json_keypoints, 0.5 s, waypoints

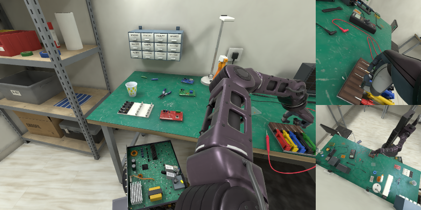R -103 -727 49, 5 -14 -99, -94 -35 0, 5, tips 15 27 90, 15 52 91, 5 36 62, -8 34 55, -18 33 49. Base. Head -54 36. Camera 80 -60 449, 49 -66 -57, -81 -59 -1
{"arm": {"points": [-109.1, -710.4, 167.9, -91.2, -722.5, 49.2, -114.1, -731.1, 49.2], "thumb": [14.8, 27.1, 90.0], "index": [14.9, 52.3, 91.3], "middle": [5.3, 36.2, 61.6], "ring": [-8.4, 34.1, 55.4], "little": [-18.1, 33.3, 48.7]}, "base": [0.0, 0.0, 0.000], "head": [-0.937, 0.624]}

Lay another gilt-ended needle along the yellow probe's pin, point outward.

{"arm": {"points": [1.2, -663.8, 229.1, 18.3, -673.2, 110.1, -3.6, -684.2, 110.3], "thumb": [14.9, 27.0, 90.1], "index": [14.9, 52.4, 91.4], "middle": [5.3, 36.3, 62.7], "ring": [-8.5, 33.8, 55.9], "little": [-18.0, 33.3, 49.4]}, "base": [-0.1, 0.0, 0.000]}
